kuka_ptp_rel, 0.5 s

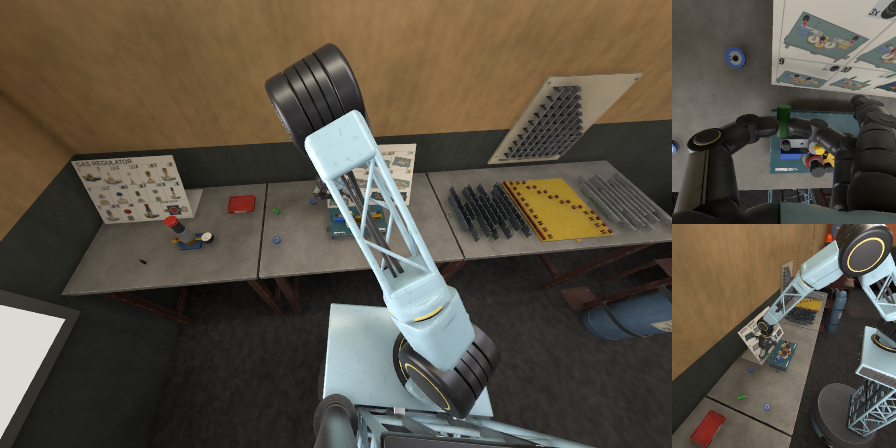R joints -46 45 -27 104 26 30 84, 698 276 980, 15 -4 -99, 18 -98 7, 10, tips 0 -18 158, 30 95 176, 0 15 160, -30 99 175. Torso joints 629. Base. Camera 11 209 1768, 56 4 -83, 7 -100 0

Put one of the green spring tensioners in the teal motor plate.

PTP_REL {A1 13.15, A2 -3.92, A3 3.38, A4 7.26, A5 0.43, A6 -5.60, A7 -12.55}
GRIP(0.0)
